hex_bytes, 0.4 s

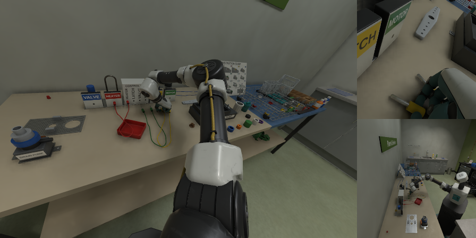R -28 452 628, -8 98 15, 89 1 45, 0, tips 17 36 105, 19 57 107, 7 44 65, -10 41 58, -22 41 53. Base. Head -67 34. Camera 448, 11 61 78, 99 -17 0

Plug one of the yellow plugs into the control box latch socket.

8277BB727800800800FFF80080080080080080080080D7EE7F48097EF7FD80A7EA800800800800800
